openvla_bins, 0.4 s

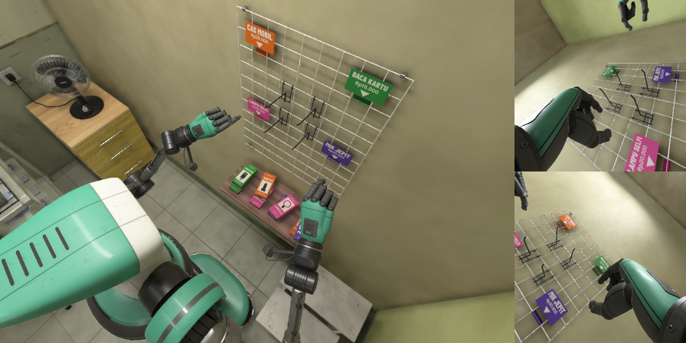R 171 50 664, 52 -55 65, -19 -82 -54, 23, tips 15 21 125, 15 73 126, 6 44 74, -10 40 66, -21 39 60. L -77 -169 829, 79 -46 41, -47 -1 88, 23, tips 15 -21 125, 15 -73 126, 6 -43 74, -10 -40 66, -21 -39 60. Base. Camera 1131, 1 -52 -85

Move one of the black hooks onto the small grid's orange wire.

131 133 154 119 180 106 60 128 128 128 128 128 128 128 128 128 128 128 128 128 128 128 145 143 146 182 112 115 59 128 128 128 128 128 128 128 128 128 128 128 128 128 128 128 128 128 128
